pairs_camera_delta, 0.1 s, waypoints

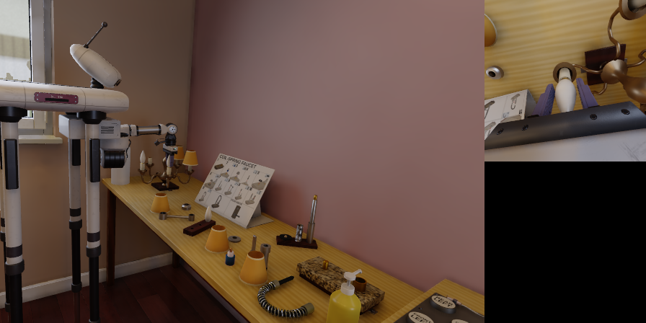R -458 15 2004, -9 97 22, -63 -23 74, 43. Base. Camera 637, 9 -98 -19

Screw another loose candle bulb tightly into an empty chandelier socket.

position x=+0 y=-1 z=+0 rotation rx=+3.5 ry=-39.8 rz=-9.0 | base forward=+0 left=+0 turn_left=+0.0
